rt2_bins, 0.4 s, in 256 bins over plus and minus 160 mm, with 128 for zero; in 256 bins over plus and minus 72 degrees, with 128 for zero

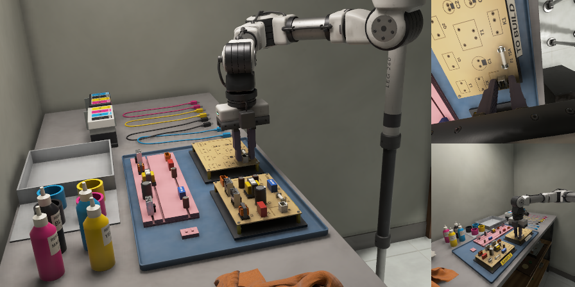R 637 26 53, -1 0 -100, -100 6 0, 20. Base. Camera 980 1039 490, -25 -90 -36, -95 29 -7

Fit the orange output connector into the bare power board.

0 132 124 137 128 128 128 195 128 128 128
